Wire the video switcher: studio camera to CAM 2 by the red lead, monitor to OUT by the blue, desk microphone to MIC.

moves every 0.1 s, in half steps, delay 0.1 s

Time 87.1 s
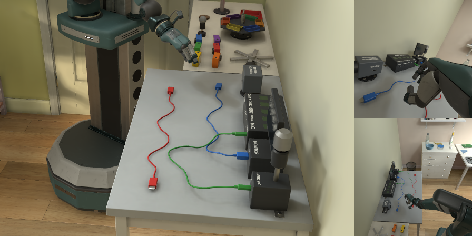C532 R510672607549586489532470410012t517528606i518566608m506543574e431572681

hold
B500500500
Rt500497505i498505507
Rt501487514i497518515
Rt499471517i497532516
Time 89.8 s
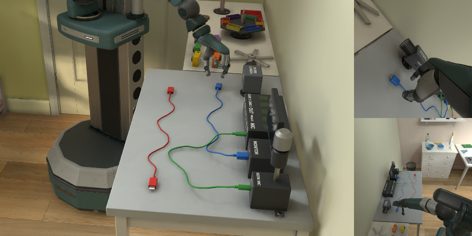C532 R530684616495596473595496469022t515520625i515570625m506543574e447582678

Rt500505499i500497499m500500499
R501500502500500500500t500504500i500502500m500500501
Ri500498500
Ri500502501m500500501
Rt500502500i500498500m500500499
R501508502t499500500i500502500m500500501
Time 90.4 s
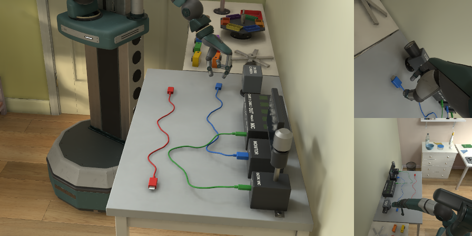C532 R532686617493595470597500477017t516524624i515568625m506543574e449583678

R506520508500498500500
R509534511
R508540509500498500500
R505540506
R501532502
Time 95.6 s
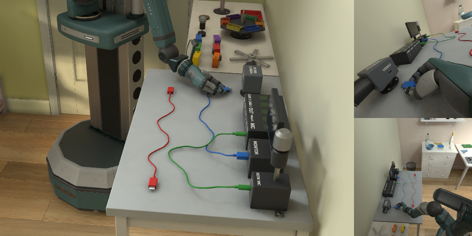C532 R536697612590544500500500400006t516531624i516561625m507544567e456598667

R490444441499508502500m500501498
R487462417499510502500
R484480406499512504500
R482492399499512504500
R482494397499512504500
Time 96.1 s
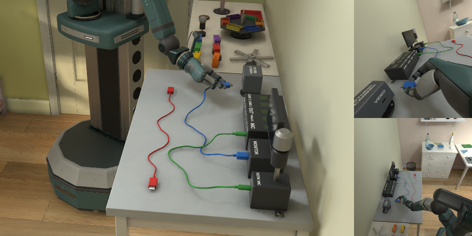C532 R535685598589545495494500400007t515531624i516561625m507544564e450594665

R482494397499512504500m500501499
R482492397499512504500
R482492399499510504500
R483496401499510504500
R495508411499508504500
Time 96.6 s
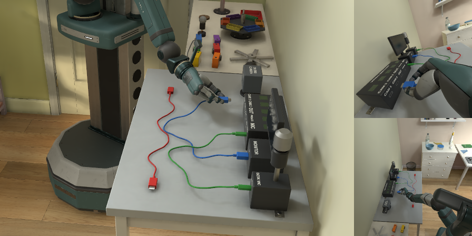C532 R531683569586549485483499401007t515531624i516561625m507545563e448602656

R509522426
R521528456498500501500
R528524483
R528514496500498500500
R523506498500498500500
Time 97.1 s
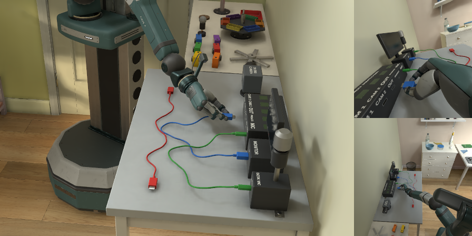C532 R533688553584551482481497402007t515531624i516561625m507546563e450615649

R513502500
hold
hold
R502498499
R506498500500500500500
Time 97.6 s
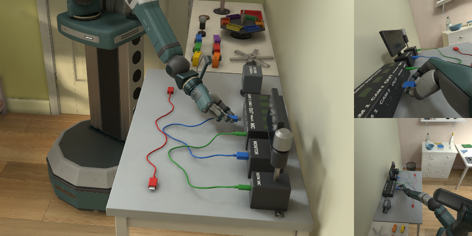C532 R537689553585551483482497402007t515531624i516561625m507546563e451618649

R510500501500498500500
R513500500
R513500500
R513498500
R510498501
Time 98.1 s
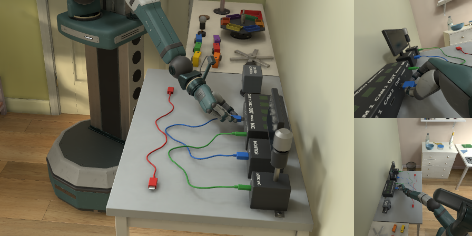C532 R540689553585551484483497401007t515531624i516561625m507546563e452620649

R508498500500498500500
R506500500
hold
hold
R506502500
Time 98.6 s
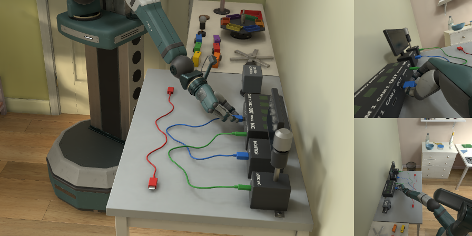C532 R541689553585551484483497401007t515531624i515561625m507546563e453621649

R508502500
hold
hold
hold
R506500500t504523492i504477491
R508500500t505525491i505475490
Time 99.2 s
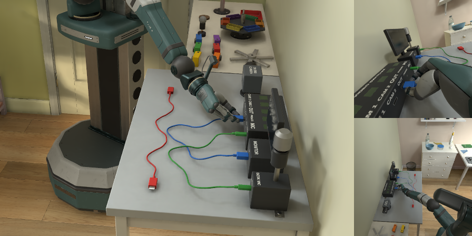C532 R542689553585551485484497401007t514531624i515561625m507546563e453621649

R512502501i505475489
R516502503500498500500
R520500504
R522502504
R522502504500498500500
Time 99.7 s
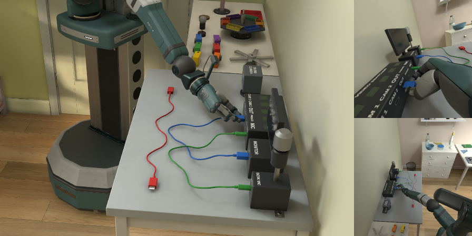C532 R543689553585551485484498401007t515532624i515561625m507545563e453622649

R524500505
R524502505498498499500t504525491i505474489
hold
R518502503
R512502501
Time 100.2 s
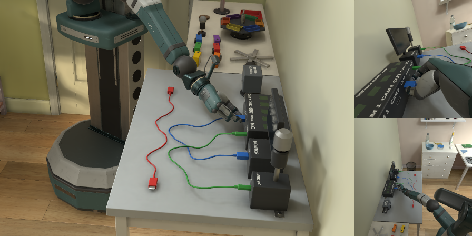C532 R544689553585550485485498401006t514533623i515562625m507545563e454623649

R508502500
R506502500500500500500
R506502500
R506502500
hold
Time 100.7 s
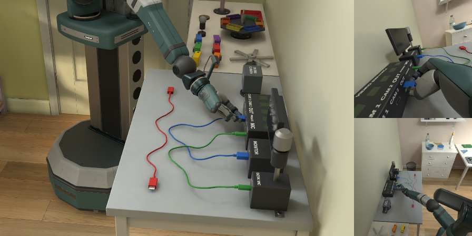C532 R544689553585551485484498401006t514532624i515562625m507545563e453622649

hold
R502502501t502518494i503480493
R496502501500500500500t501512497i502487496
R498502501t500504499i501495499
Rt500499500i500501500
R498502501t500498500i500503500
hold
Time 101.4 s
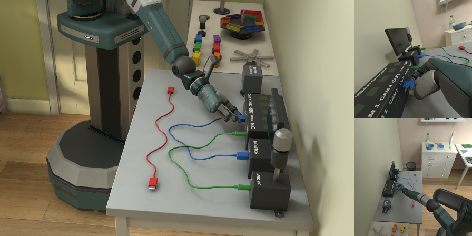C532 R543689553585550485484497401009t515530624i515563626m507545563e453622649

R499500502
R502496501
R500484500
R491474502t500495500i500504500m500500502
R473466507498502501500m500501504
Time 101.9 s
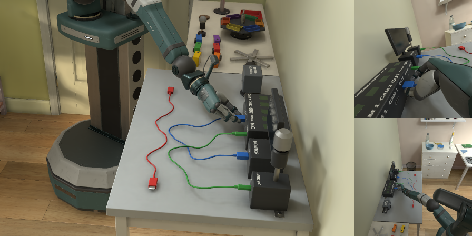C532 R543688553585551485484498401011t515529624i515565625m507545563e453621649

R454464514496500507500i500504500m500499506
R442460529488494519500m499500506
R440460543480486534500m499499505
R451466548474480540500
R463474549474478540500m500500502
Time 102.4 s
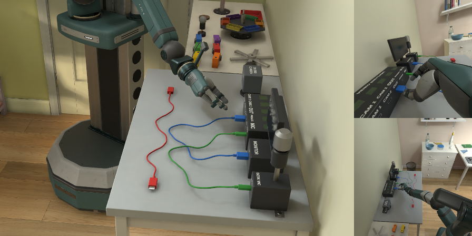C532 R531679559578560483489487401018t515524624i515570625m506545570e447604653

R469480547476478541500m500500502
R471480548475476543500
R471482548475476543500
R471482548476476541500m500499501
R471482548476474541500
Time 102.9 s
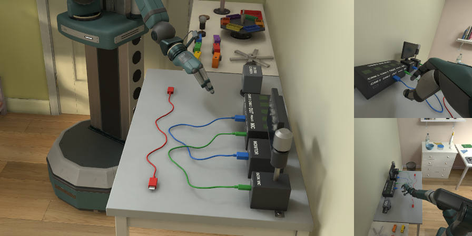C532 R521674570558579480515466407018t515524624i515570625m506544572e441589661

R472484546476474539500m500499501
R476486541480478532500m500500501
R483490530484482525500
R491494518492490514500
hold
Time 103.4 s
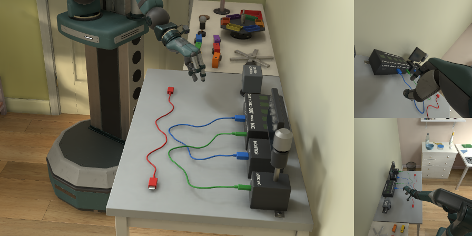C532 R513670581533590472548458423017t515524624i515570625m506544574e436580669

hold
R500500500500500500500
R499500502499498502500
R493506510493492510500
R485514523488484521500
R475520534480478532500
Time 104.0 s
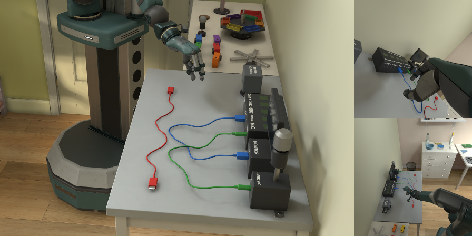C532 R512671583529591470553458426017t515524624i515570625m506544574e435579670

R471524542476472539500
R468528547475468543500
R468530547474466545500
R468528547473466542500
R466530546474466540500
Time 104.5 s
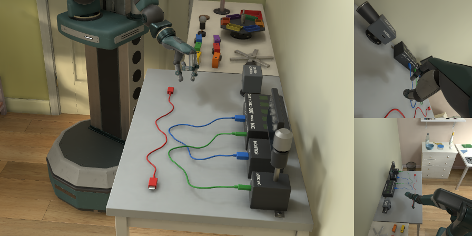C532 R503677593507589455582469452017t515524624i515570625m506544574e433576675

R466530546474466540500
R466530544476466541500
R472526540480470534500
R476520531484476527500
R487512517491486516500
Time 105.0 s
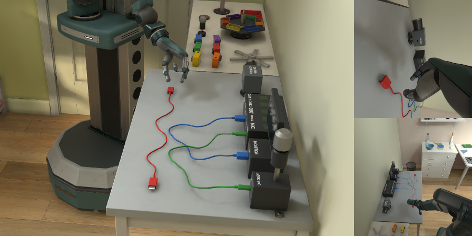C532 R494684604495576436599494484017t515524624i515570625m506544574e432573678

hold
R500500500500500500500
hold
hold
R497514510
R492528519502500499500
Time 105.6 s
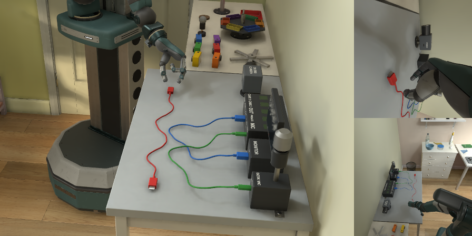C532 R492686606494573432600500491017t515524624i515570625m506544574e432573679

R492538519
R496540513502500501500
R498538508
R499530504
R499516502
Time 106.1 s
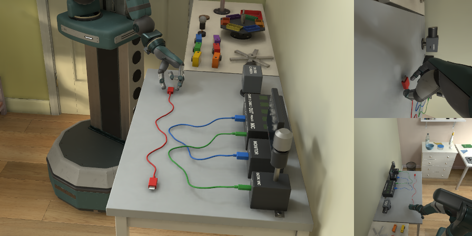C532 R491695609494574433600500491017t515524624i515570625m506544574e436576676

hold
hold
R500500500t500504500i500495500
hold
Rt500504500i500495500
Rt500504500i500495500
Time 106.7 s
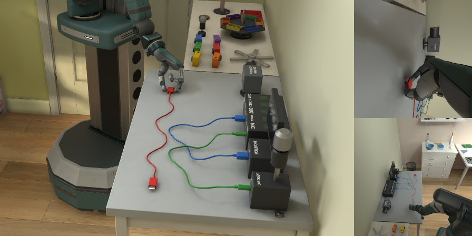C532 R491697610494574433600500491012t515527624i516566626m506544574e437578674

Ri500495500
Rt500503500i500495500
Rt500501500i500498499
Rt500502499i500497498m500500498
R500500500502502499500t500505499i500495499m500500497
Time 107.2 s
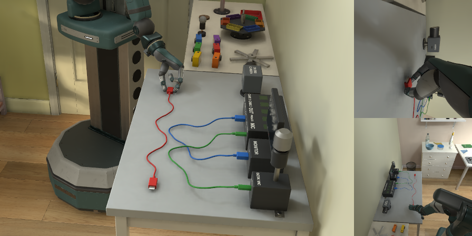C532 R491697610494574433600500491009t515529624i515562626m506544574e437578674

R503498497513508498500
R504496493524516497500m500500497
R505496489533526495500
R506496487538532490500
R506496485539538488500
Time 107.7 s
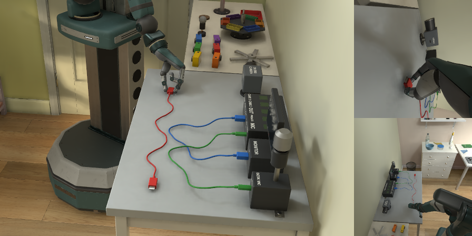C532 R492697609489584447598500480008t515529624i515562626m506544570e436577675

R504498485537542486500
R504498485536544485500
R504500487532544482500
R504500487528544481500
R502500486527546479500
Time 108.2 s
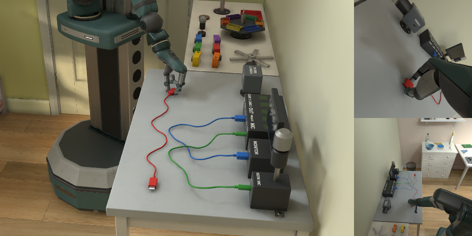C532 R493697606489598485581500441008t515529624i515561626m506544570e436578672

R500500485524548476500
R500502487520548475500
R499502489518546474500
R501502490517546472500
R498502491515546469500
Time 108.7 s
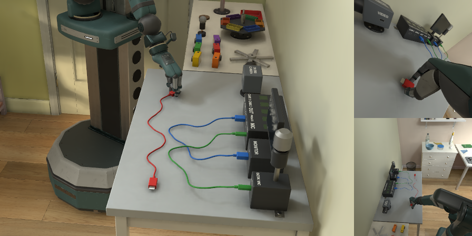C532 R494697604510599506549500413008t515529624i515561626m506544570e435579670

R498502493514544467500
R498502493511544464500
R498504493507542460500
R497506495505538460500
R497506495504536457500
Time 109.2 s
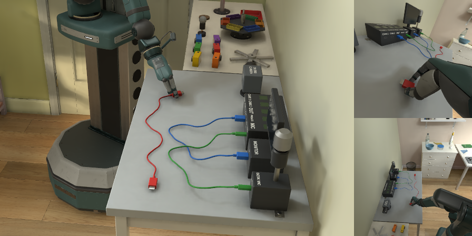C532 R495697602545589505511500401008t515529624i515561626m506544570e434580669

R497508495501534454500
R497508497498530451500
R496510499494526448500
R499510498492522448500
R499510498490516455500
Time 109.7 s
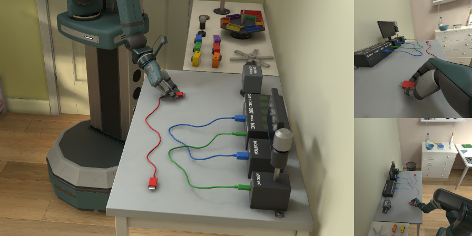C532 R496697601577562487483500401008t515529624i515561626m506544570e437585664

R499508498492510464500
R499506498495506480500
R501506498
R500504500499500498500
hold
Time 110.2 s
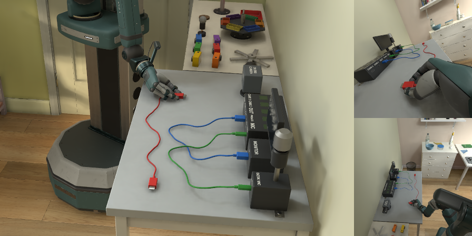C532 R496698600587544479477501403008t515529624i515561626m506544570e441593658

hold
Rt500506498i501495498
Rt501512497i502489497m500500499
Rt501518495i503483494m500500497
R500498500t501520494i503482493
R501480498i503482493m500500497
R504458495m500500497
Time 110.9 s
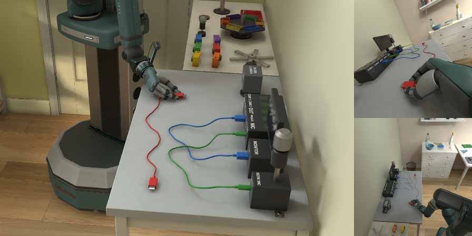C532 R496698600588543479477501403007t515530624i516561626m506544568e442593658

R512440481m500500497
R522436461m500500497
R531446442499502502500
R536460435
R534472439
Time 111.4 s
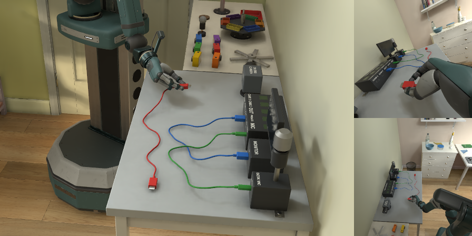C532 R501685592587544479476500403007t515530624i516561626m506544563e437585663

R527480452
R514488473
hold
hold
hold
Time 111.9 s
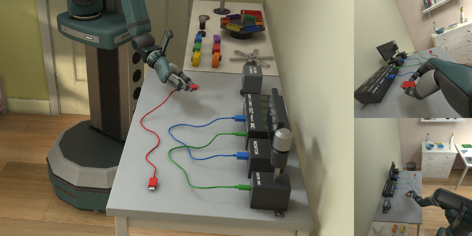C532 R507680582587544478476500403007t515530624i516561626m506544563e438587662

Rt503520493m500501499 B499500500
B492500500
B478500500
Rt502519494 B463500500
B450500500
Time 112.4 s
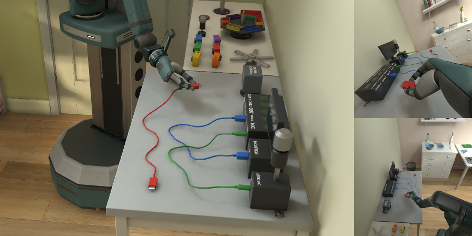C532 R508680585587544478476500403007t515531624i516561626m506545562e440587665

B443500500
B441500500
B445500500
B452500500
B464500500
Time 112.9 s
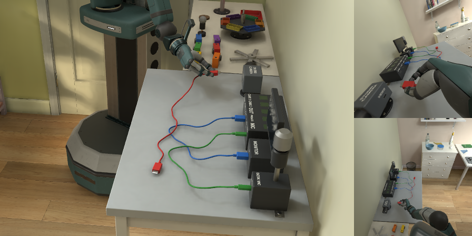C532 R526680611587544478476500403007t515531624i516561626m506545562e456587689

B479500500
hold
hold
hold
hold
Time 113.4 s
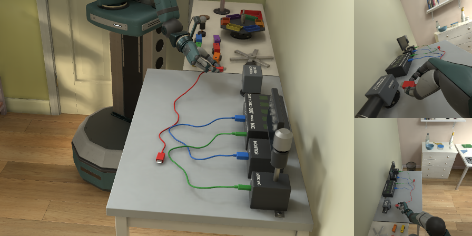C532 R530680617587544478475500403007t515531624i516561626m506545562e462587697

hold
hold
R512510489502498507500
R524518476502496515500t503519494
R530522467503494520500
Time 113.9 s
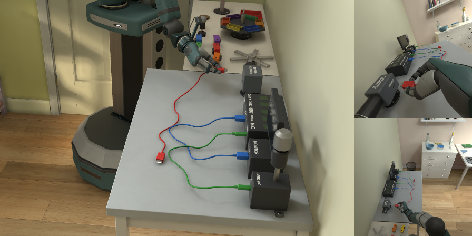C532 R532682616586547479477500403007t515531624i516561626m506545562e462587696

R530522469503494518500
R528516477502494513500
R523510484502496509500
R519504491501496504500
R516502496
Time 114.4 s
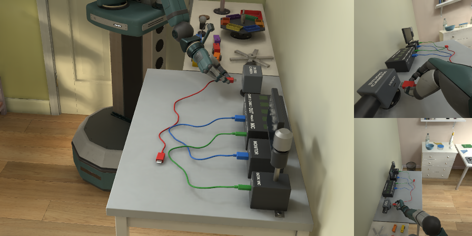C532 R539686610580558485482500402007t516531624i516561626m506545562e465593693

R509500498
hold
R500498500
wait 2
R502500499
R506500500
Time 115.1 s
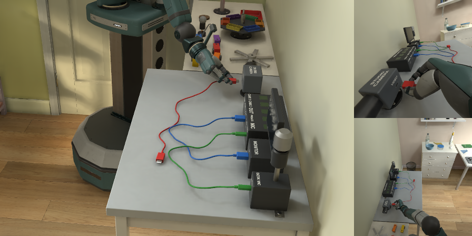C532 R541687609580558486483499402007t516531624i516561626m506545562e466594693

R511500499500498500500
R513498500
R513500500
R510500501500498500500
R510500501
